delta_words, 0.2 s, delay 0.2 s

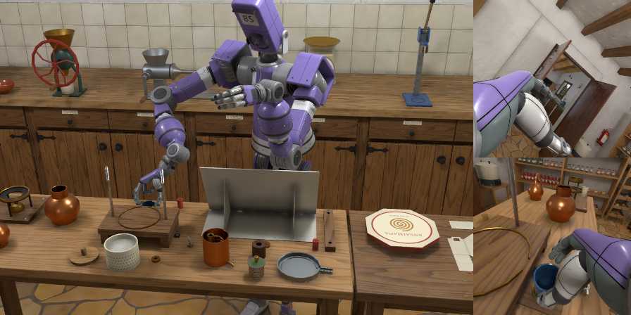R -361 1074 1840, -7 90 -44, -99 -1 13, 63, tips 15 8 125, 23 86 126, 7 86 126, -10 40 65. L -72 569 1598, -96 13 -23, -17 34 92, 84, tips 15 3 124, 21 -96 126, 4 -97 125, -12 -97 122. Base. Camera 1959, -1 43 90, 100 2 0

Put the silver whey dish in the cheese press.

R right 14 up 67 away 52 tipaway 0 open 1t500500500i500500500m500500500r500500500 L right 76 down 65 near 8 tipnear 6 cw 3 tipright 11 close 35t500479500i500518500m500519500r500519500 B500500500
